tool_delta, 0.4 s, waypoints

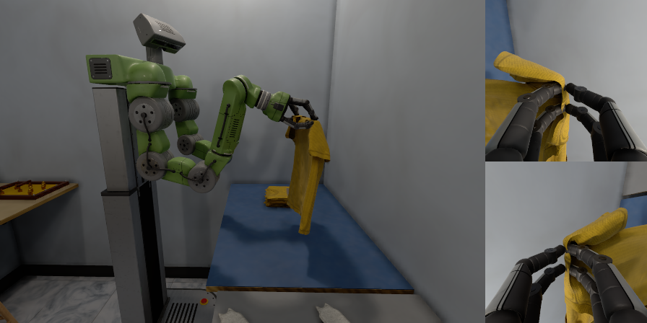R 218 60 790, 93 37 -2, -37 93 1, 0, tips 17 -8 146, 18 6 146, -18 7 147, -18 -9 148. L 225 61 1069, 93 37 -3, 37 -93 -1, 0, tips 18 6 146, 18 -8 146, -18 -6 147, -18 6 144. Base. Camera 563, 0 24 97, 100 1 0

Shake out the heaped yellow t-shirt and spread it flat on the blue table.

R499512490t501545462i500446440m500444439r500558437 L501488491t500458464i500555442m500554440r500449449 B500500500
